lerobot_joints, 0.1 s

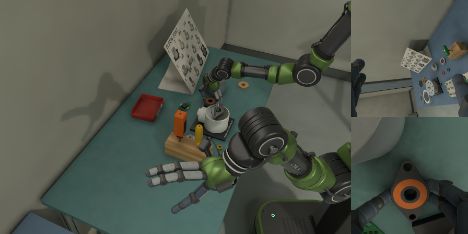R joints 25 11 70 -13 -45 -159, 528 -444 838, -4 2 -100, -77 63 4, 47, tips 0 -32 144, 12 32 146, -12 31 146. L joints 15 30 111 0 -109 0, 717 390 1312, 92 25 -32, -31 -8 -95, 126, tips 0 75 145, 12 -74 147, -12 -74 147. Torso joints 777. Base. Camera 698 749 1888, 0 -72 -70, -100 -1 0
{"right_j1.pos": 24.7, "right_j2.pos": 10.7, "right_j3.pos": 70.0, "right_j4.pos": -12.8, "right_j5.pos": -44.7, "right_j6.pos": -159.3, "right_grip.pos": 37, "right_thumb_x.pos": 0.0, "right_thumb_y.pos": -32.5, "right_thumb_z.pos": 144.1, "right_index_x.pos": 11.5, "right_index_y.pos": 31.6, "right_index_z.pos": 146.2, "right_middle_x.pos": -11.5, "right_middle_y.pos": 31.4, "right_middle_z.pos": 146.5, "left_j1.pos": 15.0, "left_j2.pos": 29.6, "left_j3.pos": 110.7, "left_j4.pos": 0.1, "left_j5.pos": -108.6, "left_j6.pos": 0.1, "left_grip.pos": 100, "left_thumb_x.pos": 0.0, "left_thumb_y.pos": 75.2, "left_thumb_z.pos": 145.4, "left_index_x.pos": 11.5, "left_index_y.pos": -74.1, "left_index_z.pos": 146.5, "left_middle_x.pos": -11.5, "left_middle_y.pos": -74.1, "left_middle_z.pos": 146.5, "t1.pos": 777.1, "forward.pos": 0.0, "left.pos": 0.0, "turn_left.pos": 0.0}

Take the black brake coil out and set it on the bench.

{"right_j1.pos": 24.7, "right_j2.pos": 10.8, "right_j3.pos": 69.9, "right_j4.pos": -12.8, "right_j5.pos": -44.6, "right_j6.pos": -159.2, "right_grip.pos": 22, "right_thumb_x.pos": 0.0, "right_thumb_y.pos": -28.0, "right_thumb_z.pos": 143.1, "right_index_x.pos": 11.5, "right_index_y.pos": 27.6, "right_index_z.pos": 145.2, "right_middle_x.pos": -11.5, "right_middle_y.pos": 27.4, "right_middle_z.pos": 145.5, "left_j1.pos": 15.0, "left_j2.pos": 29.6, "left_j3.pos": 110.7, "left_j4.pos": 0.1, "left_j5.pos": -108.6, "left_j6.pos": 0.1, "left_grip.pos": 100, "left_thumb_x.pos": 0.0, "left_thumb_y.pos": 75.2, "left_thumb_z.pos": 145.4, "left_index_x.pos": 11.5, "left_index_y.pos": -74.1, "left_index_z.pos": 146.5, "left_middle_x.pos": -11.5, "left_middle_y.pos": -74.1, "left_middle_z.pos": 146.5, "t1.pos": 777.2, "forward.pos": 0.1, "left.pos": -0.1, "turn_left.pos": 0.0}
